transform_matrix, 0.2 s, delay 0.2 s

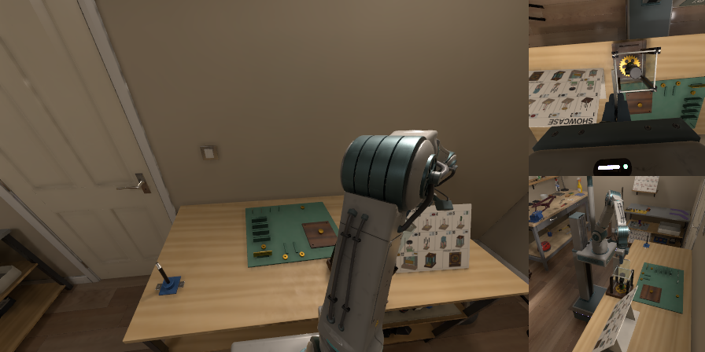R 385 -342 361, 0 -1 -100, -3 100 -1, 2. Base. Camera 12 142 810, 83 -7 -55, -9 -100 0
matrix: -1.000 -0.026 0.005 0.385 -0.026 1.000 -0.006 -0.342 -0.004 -0.006 -1.000 0.361; gripper: 0.002
base: 0.000 0.000 0.000

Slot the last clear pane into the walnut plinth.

matrix: -1.000 -0.027 0.004 0.380 -0.027 1.000 -0.006 -0.341 -0.004 -0.006 -1.000 0.347; gripper: 0.000
